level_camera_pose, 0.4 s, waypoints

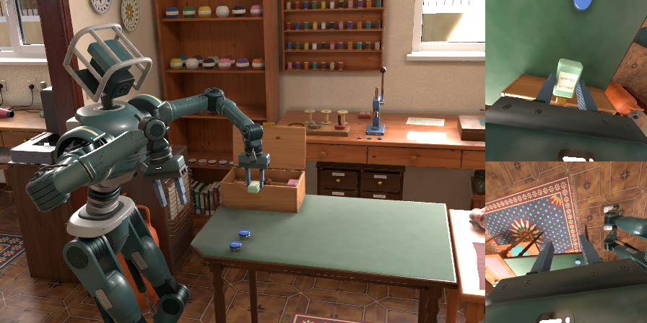R -219 608 1363, 18 98 -4, -95 18 26, 49. L 9 809 1934, -1 100 0, -96 -1 28, 40. Base. Camera 1740, -2 35 94, 100 5 0
R445652591518598496405518526049 L502702734499600500404499528040 B500500500

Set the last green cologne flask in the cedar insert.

L521703764500600501404499528034
